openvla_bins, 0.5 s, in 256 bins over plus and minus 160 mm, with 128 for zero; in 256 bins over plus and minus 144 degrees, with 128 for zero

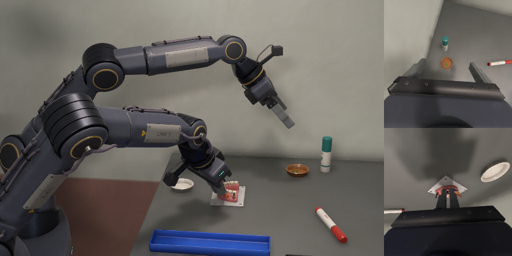R 64 146 1424, 34 62 70, -67 -37 65, 7. L 238 -34 1519, 64 71 28, 1 36 -93, 110. Camera 1537, -1 -93 -36

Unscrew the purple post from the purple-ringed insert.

128 128 128 148 163 168 20 128 128 128 128 128 128 255
